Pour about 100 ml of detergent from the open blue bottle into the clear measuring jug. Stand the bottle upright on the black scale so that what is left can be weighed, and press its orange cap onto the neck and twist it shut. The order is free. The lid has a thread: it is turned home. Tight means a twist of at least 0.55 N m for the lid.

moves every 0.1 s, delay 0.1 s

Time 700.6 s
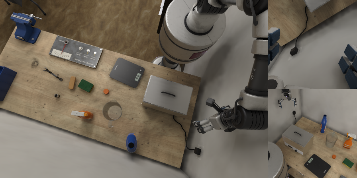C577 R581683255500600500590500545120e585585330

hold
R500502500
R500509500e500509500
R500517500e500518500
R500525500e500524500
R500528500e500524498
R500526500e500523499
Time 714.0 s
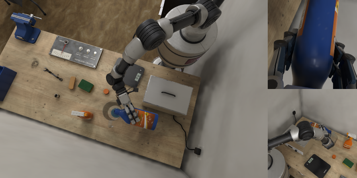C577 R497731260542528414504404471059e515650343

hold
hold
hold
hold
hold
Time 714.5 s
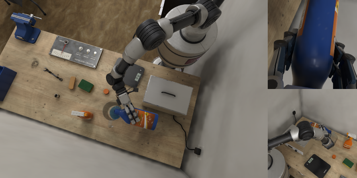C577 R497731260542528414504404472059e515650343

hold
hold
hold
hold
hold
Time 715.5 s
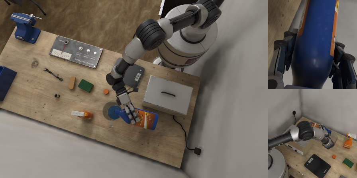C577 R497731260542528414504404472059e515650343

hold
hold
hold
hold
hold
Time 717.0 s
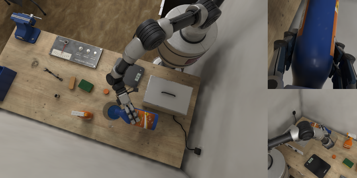C577 R497731260542528414504404472059e515650343

R499498501502500509500
R499498501503500513500
R499499502504500514500
R498499502504500514500
R496499502503500513500
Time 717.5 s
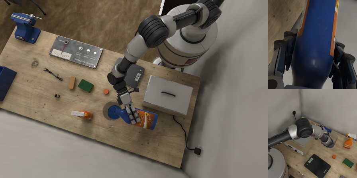C577 R496731260536538415521408467059e517643343

R497499502502500510500
R498500502501500506500
R499499501
hold
hold
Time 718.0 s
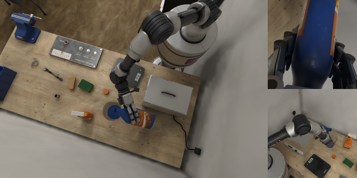C577 R495732261529548417536414463059e520638343

hold
hold
R500498501500500499500
hold
hold
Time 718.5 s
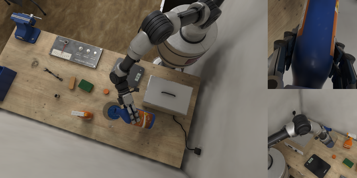C577 R495732260529548417536414463059e520638343

hold
hold
hold
hold
hold
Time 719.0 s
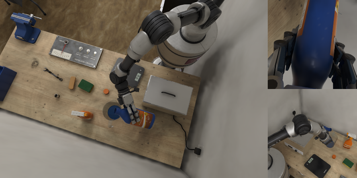C577 R495732260529548417536414463059e520638343

hold
R501496500500499501500
R503495499501498504500
R505491498502497508500
R507489498503496512500
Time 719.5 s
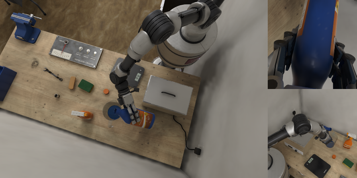C577 R495731260528549418539416463059e521636343

R506487499503495515500
R505487499503494516500
R503487501503494516500
R501487502502494516500
R500487504502494516500
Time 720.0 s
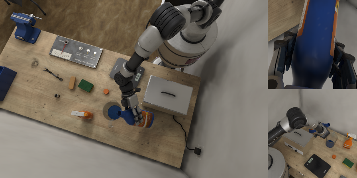C577 R497726259520561423563432462059e529626342

R498488505502494517500
R497488506501494517500
R496489508501494516500
R494490510501494516500
R493491511501494517500
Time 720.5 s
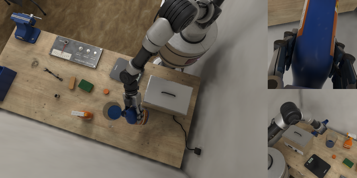C577 R496721261507568427584457468059e535617344

R492493513500493517500
R492493515499493517500
R491495518499492516500
R491496520499492515500
R491500527499489512500
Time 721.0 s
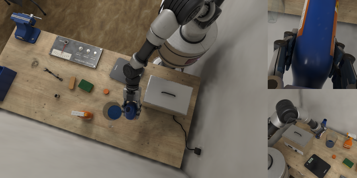C577 R492718268495569428597485479059e538612348

R489505535499486510500
R490515544499484505500
R493523546499483502500
R499531543500482500500
R503536536500482500500
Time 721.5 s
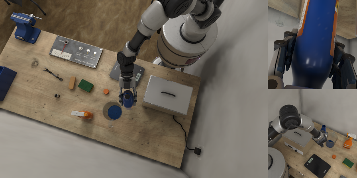C577 R488724286503567426600499503059e530615357

R504539524500484500500
R503537513500488500500
R502530505
R501520501
R500510501
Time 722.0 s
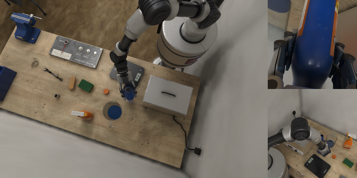C577 R489742296521566428596499527059e517630359

R500506500500500501538
R500502500
hold
hold
hold
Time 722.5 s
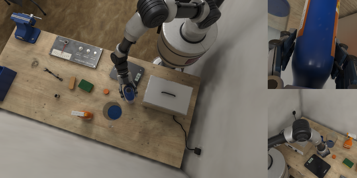C577 R489746296520567428596500526073e515632358

hold
hold
hold
hold
hold
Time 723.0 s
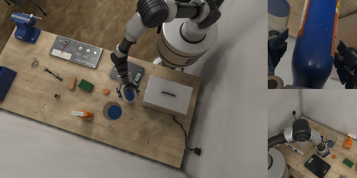C577 R489746296520567428596500526097e515632358

hold
hold
hold
hold
R498496505
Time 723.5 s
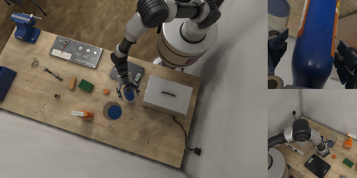C577 R489746296520567428596500526097e515632358

R496490511501500500500
R493480522503499501500
R490474529505498502500
R483475529510497504500
R476482524515497506500
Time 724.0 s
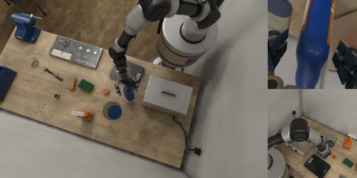C577 R487739304519569431596500527097e517626363

R468492515518496507500
R463500508519496507492
R458509502519496507500
R456515497519496508482
R456522493518496508500
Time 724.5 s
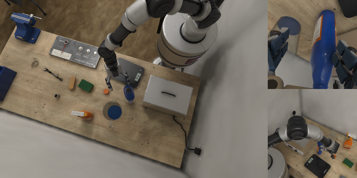C577 R471735312515588454594501534091e519624362

R458526491518496508485
R462533492518496508500
R468536492518496508491
R477537494516497508500
R484535495514497507500
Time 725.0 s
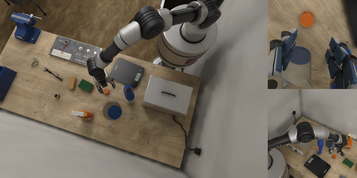C577 R452749309507599484591500541066e512646351

R492527498510498505500
R497518499506499503500
R499509500503500502500
hold
hold
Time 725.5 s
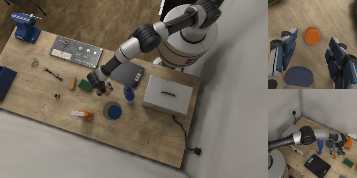C577 R448760308500600500590500543066e512660344

hold
R500505500500499500492
R500510500
R500517501499500500500
R500520501
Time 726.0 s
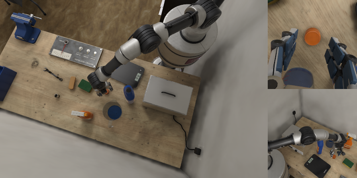C577 R448762308500600501590500544063e511662344

R500520501
R500517500
R500511499
R500507500
R500503500
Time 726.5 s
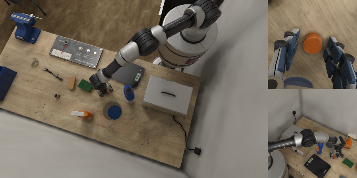C577 R448771308500600500590500544058e511668344

hold
hold
R500500500500500500460
R500500500500500500460
R500500500500500500460
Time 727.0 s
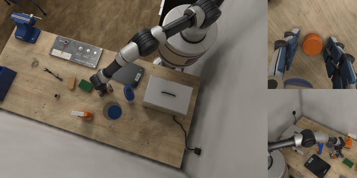C577 R448772308500600500590500544057e511668344

R500500500500500500460
R500500500500500500460
R500500500500500500490
R500500500500500500490
R500500500500500500490
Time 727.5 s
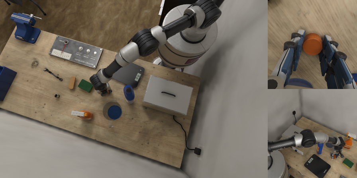C577 R448772308500600500590500543037e511668344

R500499500
R500493500500498500500
R500484500500495500500
R501468500500491500500
R503455499500487500500
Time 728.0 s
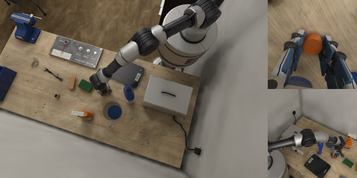C577 R448769308500600500589500546037e511666344

R506446499500484500500
R509444498501482499500
R511443497501481499500
R514445497501481499500
R517446497500480500500
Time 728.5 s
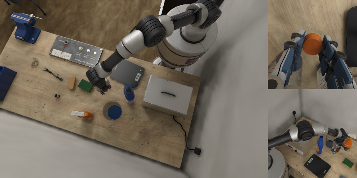C577 R451744307500600500573500568037e515645345

R520450496500480500500
R522455495500480499500
R525459494500480499500
R526465494500481499500
R528469494500481500500
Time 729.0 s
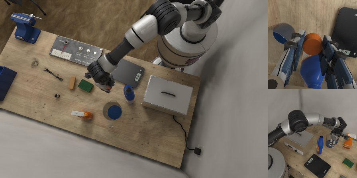C577 R461719305500600500545500589037e525626347

R529474494501481500500
R529479494501480499500
R529484493500480499500
R528488494500480499500
R527492494500480500500
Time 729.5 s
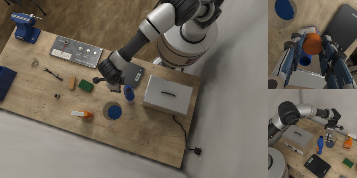C577 R475707302500600500512500599037e536614348

R524496495500480500500
R521500495500480499500
R517502496500481499500
R513504497500483500500
R509505498500485500500
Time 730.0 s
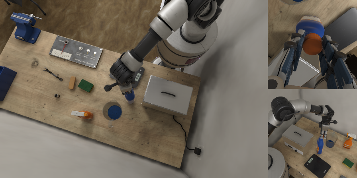C577 R487705299500600500478500597037e543608349

R504504499500489500500
R501503500500493499500
R500501500500497500500
hold
hold
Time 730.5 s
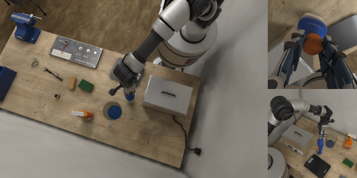C577 R489707298501600500461500592037e544608348

hold
hold
R500502500
R500504500
R500506500
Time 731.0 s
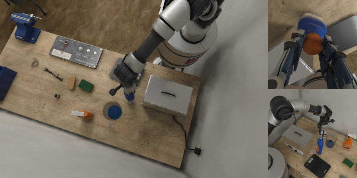C577 R489707298500600500461500592037e544608348

R500506500
R500506500
R500506500
R500506500
R500506500
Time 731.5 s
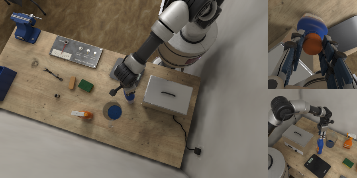C577 R489710298500600500461500592037e543609348

R500506500
R500506500
R500506500
R500506500
R500507500
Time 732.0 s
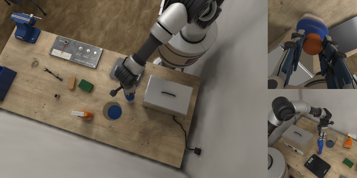C577 R489713298500600500461500592037e543610347

R500506500
R500506500
R500508500
R500510499
R499501499
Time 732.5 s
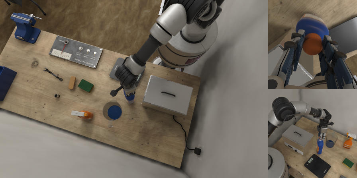C577 R489714298500600500461500592037e542610347

hold
hold
hold
R500501500
hold
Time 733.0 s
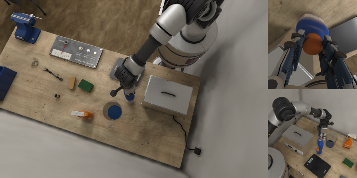C577 R489714298500600500461500592037e542610347

R500502500500506500500
R500505500500519500500
R500507500500533500500
R500508499501544500500
R500509500501550500500
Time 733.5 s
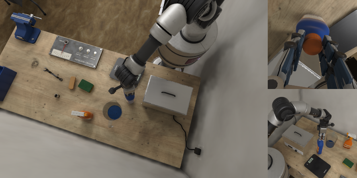C577 R489714298500600499483501599037e542610347

R500510500500552499500
R500510500500552499500
R500510500500552499500
R500510500500551499500
R500510500500552499500
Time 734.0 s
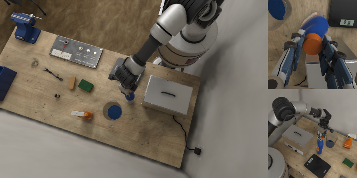C577 R489714298500600499565501576037e542610347

R500510500500552499500
R500510500500552499500
R500510500500552499500
R500510501500552499500
R501510501500553499500
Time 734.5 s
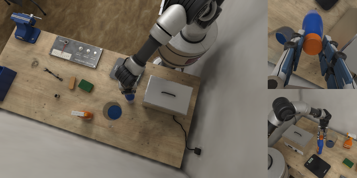C577 R489715298500600500600500498037e542610346

R501509501499552499500
R501510500499552499500
R501510500500552499500
R501510500500553499500
R501510500499552499500
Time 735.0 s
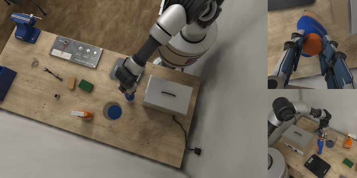C577 R489715298499600500561500421037e542611346

R501510500500552499500
R501510500500552499500
R501510500499552500500
R501510500499549500500
R501509499499543499500
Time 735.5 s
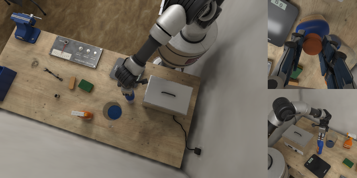C577 R489715298499600500477500403037e542611346

R501510499499535500500
R501510499499528500500
R501510499499521500500
R501510499499518500500
R501510499500512500500
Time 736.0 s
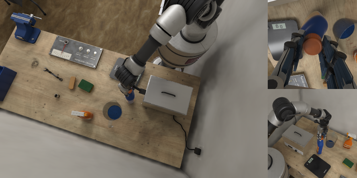C577 R489715298500600500429500430037e542611346

R499501499500495500500
hold
hold
hold
hold
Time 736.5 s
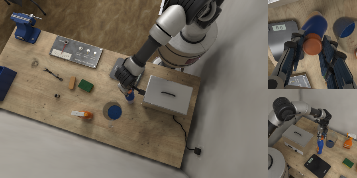C577 R489715298500600500428500431037e542610346

R500495500
R500491500500498500500
R500489499500492500500
R500490499500484500500
R500494500500473500500
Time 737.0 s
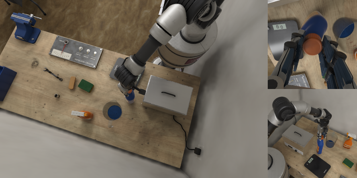C577 R489713298500600500431500428037e543610347

R499496500500464500500
R500497500500457500500
R500497500500452500500
R501498501500451500500
R500495501500450500500
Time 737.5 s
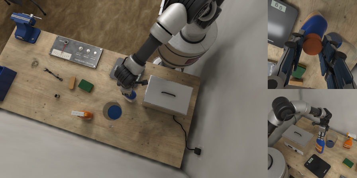C577 R489712298500600500487500401037e543610347

R500495501500450500500
R500495500500449500500
R501498500500450501500
R500498500501451501500
R500498500501453500500
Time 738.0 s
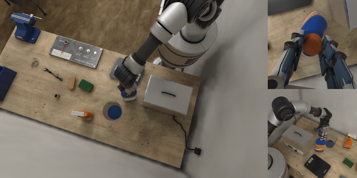C577 R489712298500600500567500426037e543609347

R501497500501458500500
R505498500500467500500
R511497500500474500500
R517498501500478500500
R519498500500480499500
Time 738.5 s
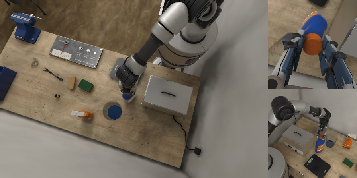C577 R490712298499600500599501483037e544609347

R520499500500481499500
R521499499500482499500
R520500499500488500500
R517499499
R513499500
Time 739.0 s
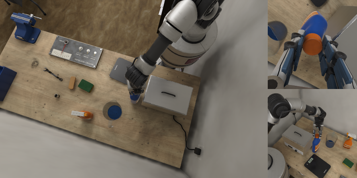C577 R500713297500600500599500514037e549605348

R509498500
R505499500
hold
hold
hold
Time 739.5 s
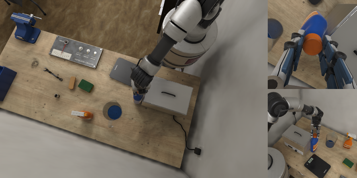C577 R505713297500600500599500515037e551604348

hold
hold
R501500500
R501503500
R502505500
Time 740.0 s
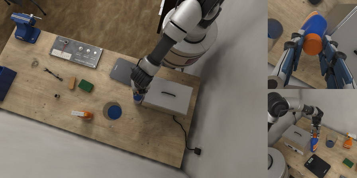C577 R504714297500600500599500515037e551604348

R501505500500501500500
R501506500500506500500
R501507500500511500500
R502508500500514500500
R502508499500515500500
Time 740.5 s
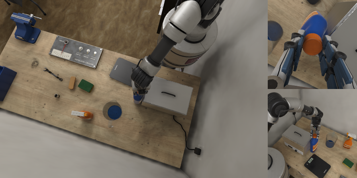C577 R505715297500600500600500508037e551605347

R502508499500515501500
R501509499500515501500
R501508499500516501500
R502508498500516501500
R502508498500512500500
